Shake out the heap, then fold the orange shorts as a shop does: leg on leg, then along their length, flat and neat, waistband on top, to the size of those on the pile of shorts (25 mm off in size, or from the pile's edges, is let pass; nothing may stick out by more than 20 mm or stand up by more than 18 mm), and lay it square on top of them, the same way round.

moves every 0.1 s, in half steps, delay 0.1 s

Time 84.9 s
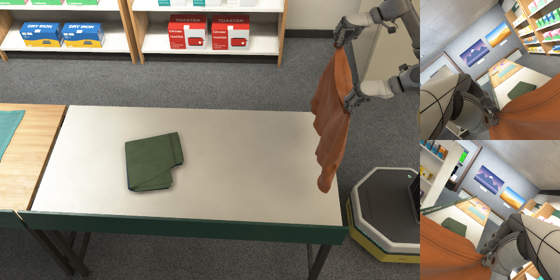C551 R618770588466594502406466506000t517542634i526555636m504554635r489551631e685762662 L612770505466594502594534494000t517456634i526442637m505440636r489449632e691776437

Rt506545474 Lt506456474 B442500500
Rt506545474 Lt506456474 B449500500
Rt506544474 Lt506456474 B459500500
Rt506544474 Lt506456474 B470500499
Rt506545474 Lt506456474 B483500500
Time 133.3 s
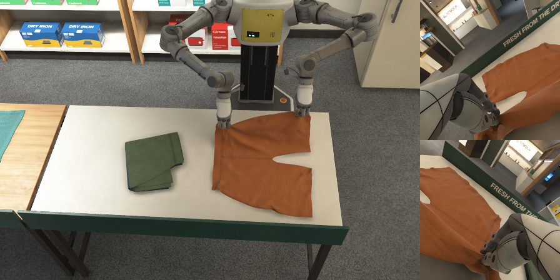C551 R501887582500600500492500400000t517544635i527554636m506554635r489551632e437816662 L584864579500600500507500600000t517458635i526445636m504448634r489449631e660801654

R498490492t507545473 L497480477t507453472
R500492496t507545473 L499484483t507453472
R501496498t507545473 L500492493t507453472
Rt507545473 Lt507453472
Rt507545473 Lt507453472
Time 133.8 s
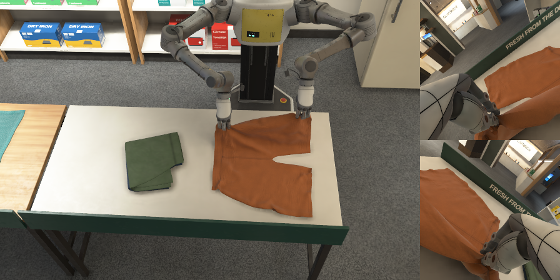C551 R501885580500600500492500400000t517544635i527554636m506554635r489551632e438816662 L584861574500600500507500600000t517458635i526445636m504448634r489449631e658800653

Rt507545473 Lt507453472
Rt507545473 Lt507453472
Rt507545473 Lt507453472
Rt507545473 Lt507453472
Rt507545473 Lt507453472
Rt507545473 Lt507453472
Rt507545473 Lt507453472
Rt507545473 Lt507453472
Rt507545473 Lt507453472 B501500500
Rt507545473 Lt507453472 B506500500
Rt507545473 Lt507453472 B514500500
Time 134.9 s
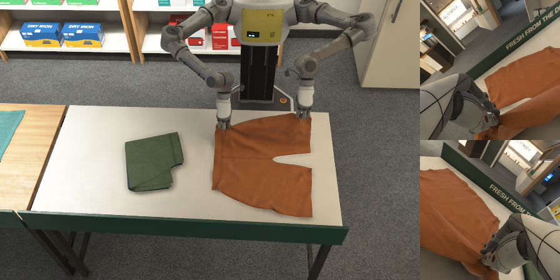C551 R501885580500600500492500400000t517544635i527554636m506554635r489551632e438816661 L584861574500600500507500600000t517458635i526445636m504448634r489449631e658801652

Rt507545473 Lt507453472 B524500500
Rt507545473 Lt507453472 B534500500
Rt507545473 Lt507453472 B541500500
Rt507545473 Lt507453472 B545500500
Rt507545473 Lt507453472 B547500499
